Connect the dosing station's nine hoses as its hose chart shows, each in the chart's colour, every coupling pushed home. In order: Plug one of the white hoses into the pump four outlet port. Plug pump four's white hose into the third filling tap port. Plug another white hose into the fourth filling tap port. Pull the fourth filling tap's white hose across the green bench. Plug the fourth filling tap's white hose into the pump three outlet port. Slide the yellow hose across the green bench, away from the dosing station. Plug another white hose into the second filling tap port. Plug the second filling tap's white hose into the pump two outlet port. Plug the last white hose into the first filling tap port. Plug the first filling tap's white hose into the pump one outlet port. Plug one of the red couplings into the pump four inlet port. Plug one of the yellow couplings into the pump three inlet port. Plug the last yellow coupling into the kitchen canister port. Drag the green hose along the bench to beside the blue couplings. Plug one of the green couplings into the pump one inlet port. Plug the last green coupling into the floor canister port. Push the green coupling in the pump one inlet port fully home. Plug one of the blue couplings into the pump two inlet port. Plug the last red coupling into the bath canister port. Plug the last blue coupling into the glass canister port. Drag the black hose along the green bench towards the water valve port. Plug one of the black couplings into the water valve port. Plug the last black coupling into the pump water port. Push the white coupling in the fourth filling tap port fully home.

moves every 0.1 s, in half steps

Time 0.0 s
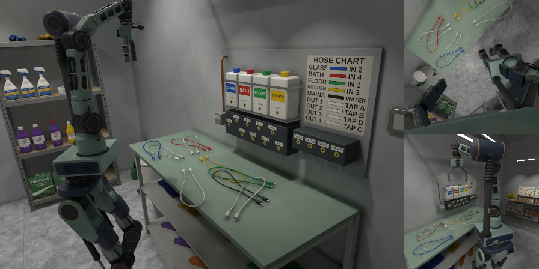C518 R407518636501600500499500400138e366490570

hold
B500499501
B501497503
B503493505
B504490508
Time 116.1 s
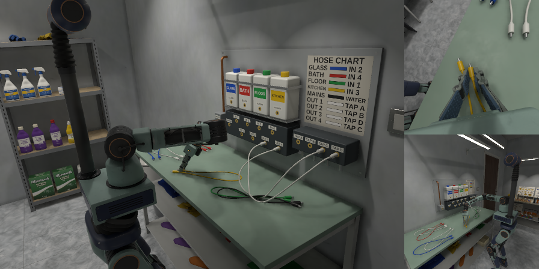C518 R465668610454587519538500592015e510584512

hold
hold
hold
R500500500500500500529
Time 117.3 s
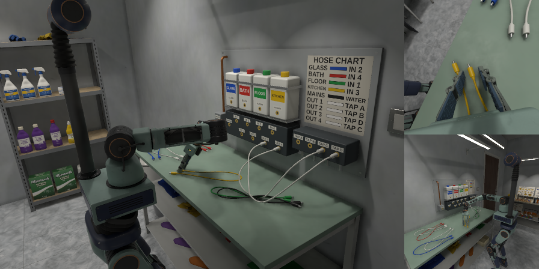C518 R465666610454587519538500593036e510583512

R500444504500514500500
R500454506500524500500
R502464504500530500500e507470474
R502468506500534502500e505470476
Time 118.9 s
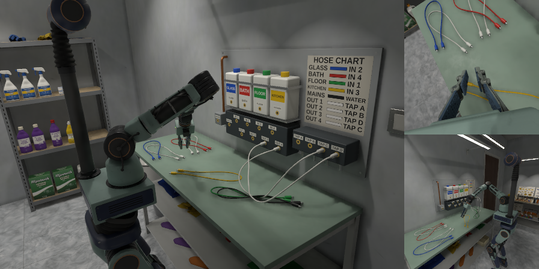C518 R470636617490586550598500520023e500537507

R525482511500536500500
R528486509500536500500
R532490502500536500500e471466511
R532494500502536500500e475472511
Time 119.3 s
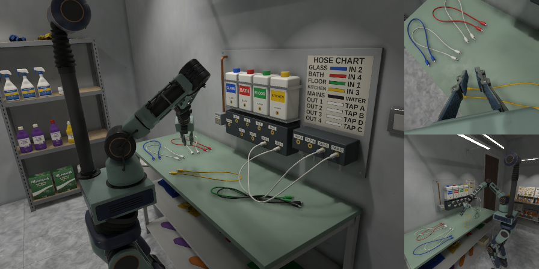C518 R476632619504586551600500492023e493527510

R534498496502538500500e475476513
R532500496500536500500e477480515
R532500494500536500500e483486515
R532502490500536498500e487492515
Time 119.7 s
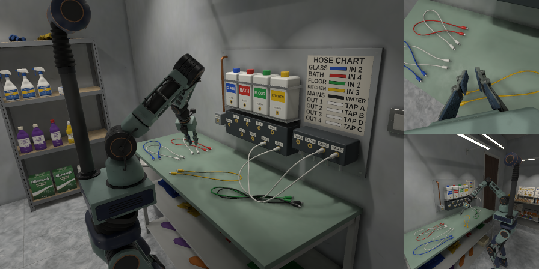C518 R483632618518585549594500465023e488523513

R530504491500532498500e489494513
R522504491500526500500
R514502495500516500500
hold
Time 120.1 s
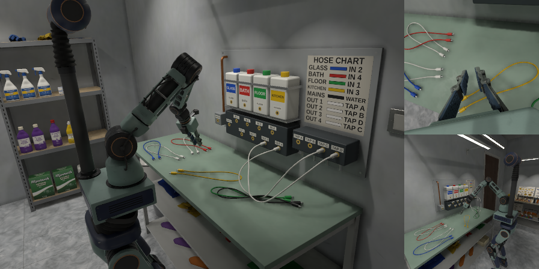C518 R488633616527585545585500448023e486522515

hold
hold
B500501500
B500503500
B500506500
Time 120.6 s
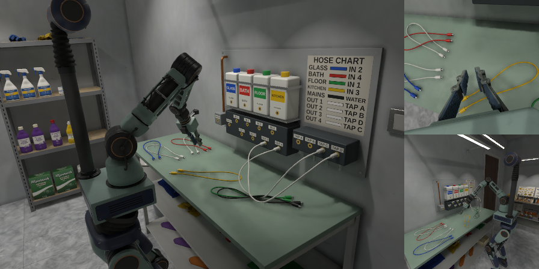C518 R488633617527585545585500448023e486522516

B500509500
B500512500
B500515500
B500517500
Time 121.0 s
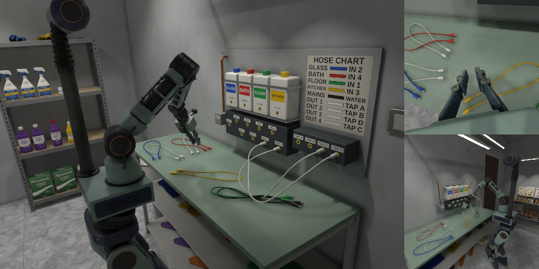C518 R485633621527585545585500448023e484522520

B500520500
B500523500
B500525499
B501527499
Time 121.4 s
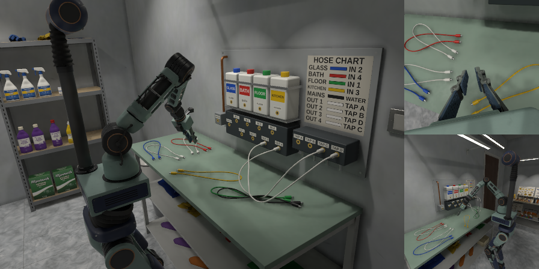C518 R480633629528585545585500448023e478522528

B501529500
B500531500
B500533500
B500535500
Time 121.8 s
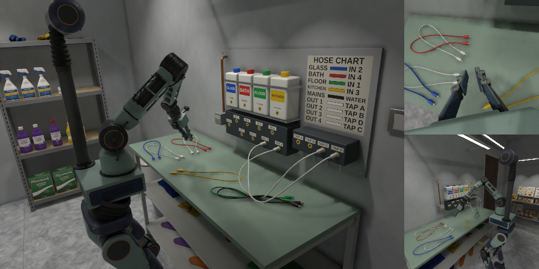C518 R473633641528585545585500448023e472522540

B500536500
B500537499
B501537499
B501539500
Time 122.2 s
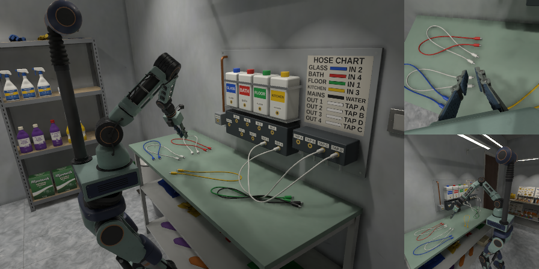C518 R465632655528585545585500448023e463522554

B500539500
B500539500
B500539500
B500539500
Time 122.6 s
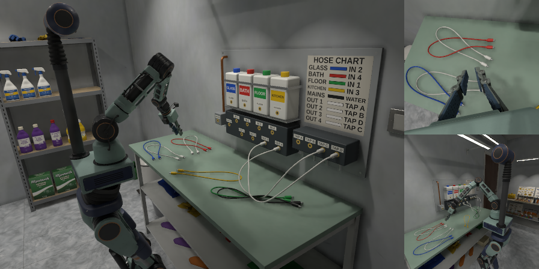C518 R457633670528585545585500448023e454522569

B500538499
B501538499
B501537500
B500536500
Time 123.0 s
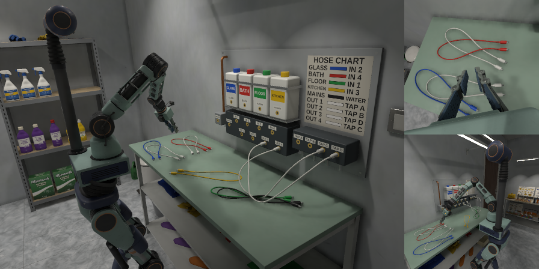C518 R448633684528585545585500448023e446522583

B500533500
B500532500
B500530500
B500529499
